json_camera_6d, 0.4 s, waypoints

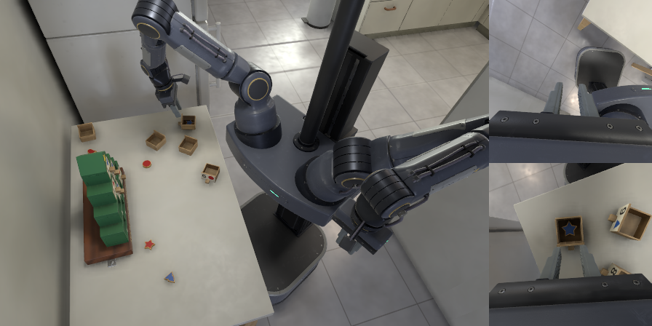R -260 -204 1301, 21 58 79, 5 80 -60, 30. L 240 189 778, -7 60 79, -68 -61 41, 25. Base. Camera 1012, 7 -60 -80
{"right": {"position": [-0.260, -0.204, 1.301], "rotation": [0.976, -0.167, -0.139, 0.051, 0.798, -0.601], "gripper": 0.030}, "left": {"position": [0.240, 0.189, 0.778], "rotation": [-0.732, 0.510, -0.451, -0.678, -0.614, 0.406], "gripper": 0.025}, "base": [0.000, 0.000, 0.000]}

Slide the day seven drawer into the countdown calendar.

{"right": {"position": [-0.278, -0.193, 1.313], "rotation": [0.899, -0.298, -0.320, 0.052, 0.800, -0.598], "gripper": 0.030}, "left": {"position": [0.239, 0.189, 0.777], "rotation": [-0.732, 0.511, -0.450, -0.677, -0.614, 0.405], "gripper": 0.025}, "base": [0.000, 0.000, 0.000]}
